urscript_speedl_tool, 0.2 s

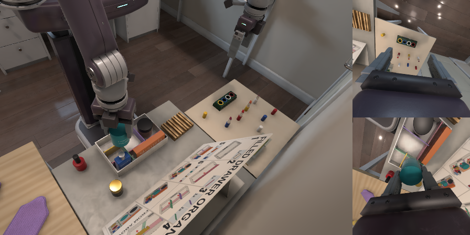R -106 492 318, 0 100 -1, 99 0 -10, 53. L 279 397 645, 1 100 0, 65 -1 76, 94. Base. Camera 645, 9 79 61, 99 -12 0

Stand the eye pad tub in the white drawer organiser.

speedl(in_tool([0.168, 0.023, 0.084, 0.00, 0.00, 0.10]), a=5) # right
rq_move(139) # right
speedl(in_tool([0.000, 0.002, 0.000, 0.00, 0.00, 0.00]), a=5) # left
rq_move(0) # left
set_base([0.000, 0.000, 0.00])
